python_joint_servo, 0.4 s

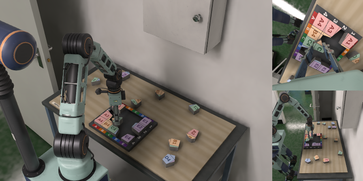R joints -32 33 -12 116 10 35 -122, 420 154 907, -5 -3 -100, 70 71 -6, 41. Torso joints 408. Base. Camera -397 -698 2094, 57 50 -65, 64 -77 -3
arm.servo_j([-0.564, 0.581, -0.214, 2.021, 0.180, 0.615, -2.137])
arm.gripper.move(0.041)
torso.move(0.408)
base.move(0.000, 0.000, 0.000)

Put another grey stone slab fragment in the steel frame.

arm.servo_j([-0.601, 0.678, -0.227, 1.924, 0.149, 0.704, -2.078])
arm.gripper.move(0.034)
